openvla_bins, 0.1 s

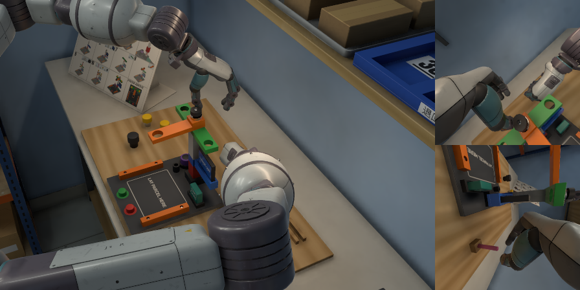R 98 53 1373, 52 15 84, -70 -49 52, 13, tips 22 34 154, 23 81 154, 8 54 93. L -11 -112 1305, -4 76 65, -98 11 -18, 54, tips 15 -19 153, 30 -93 154, 6 -93 155. Base. Camera 1057, 3 -76 -65

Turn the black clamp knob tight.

128 128 128 128 128 128 28 128 128 128 128 128 128 128 128 128 125 133 121 128 128 128 100 129 127 128 128 128 128 128 128 128 128 128 128
